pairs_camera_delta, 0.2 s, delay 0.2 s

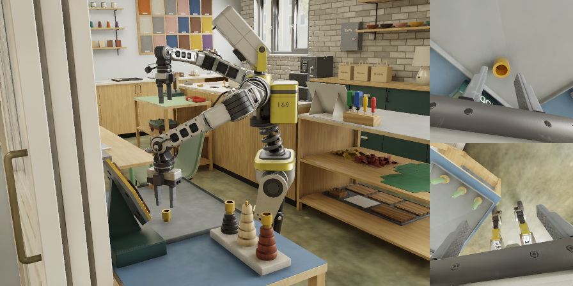R -224 -199 1897, 3 97 23, 19 -23 95, 110. L -169 206 1436, 3 97 23, 90 8 -43, 45. Base. Camera 1417, -3 -97 -23

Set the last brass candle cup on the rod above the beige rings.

R: position x=+0 y=+0 z=+0 | L: position x=+1 y=+35 z=+8 | base forward=+0 left=+0 turn_left=+0.0
